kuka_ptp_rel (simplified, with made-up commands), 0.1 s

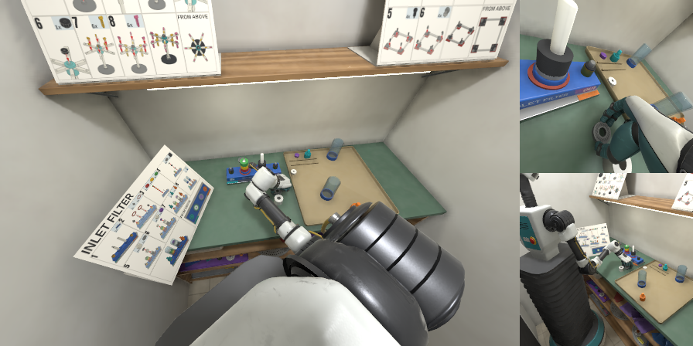R joints 2 13 90 -25 -90 87, 374 -416 15, 0 0 -100, 4 -100 0, 34, tips 15 20 124, 24 69 126, 7 69 125, -10 41 61, -21 40 55. Torso joints 441. Base. Head -38 50. Camera 52 -52 720, 50 -39 -77, -62 -79 0

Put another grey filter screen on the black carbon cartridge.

PTP_REL {A1 -0.08, A2 0.07, A3 0.35, A4 0.07, A5 -0.25, A6 -0.10}
GRIP(19.0)
